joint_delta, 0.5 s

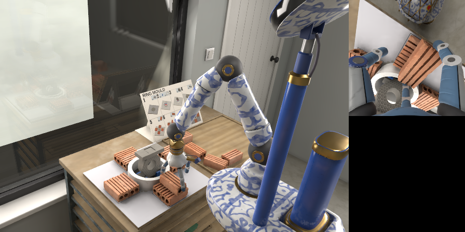R joints -12 27 22 130 -33 34 -29, 355 138 107, 0 -16 -99, 0 99 -16, 116, tips 0 -54 147, 64 31 149, -65 33 149. Torso joints 588. Base. Camera -384 961 984, 62 -64 -46, -69 -72 7

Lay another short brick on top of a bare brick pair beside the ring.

R499510494495493493503485t500500500i479497503m522497504 B500500500
